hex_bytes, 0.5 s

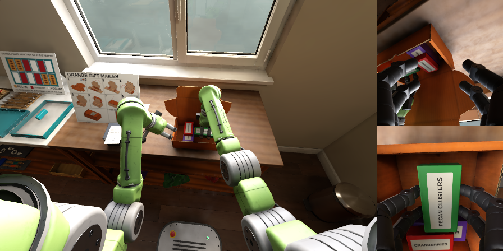R 88 642 473, 0 100 -1, -8 -1 -100, 49, tips 18 -32 146, 18 33 146, -18 33 146, -18 -32 146. L -108 524 407, 23 86 46, -82 -8 56, 64, tips 18 40 147, 18 -40 147, -18 -39 147, -18 39 147. Base. Head 5 51. Camera 710, 0 78 63, 100 0 0

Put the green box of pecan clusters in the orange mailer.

7FD7D89DB8147FC7F6BB38008008008008008008008008008008008008008008008008008007DF800800800800800800800800800800800800800800800800800
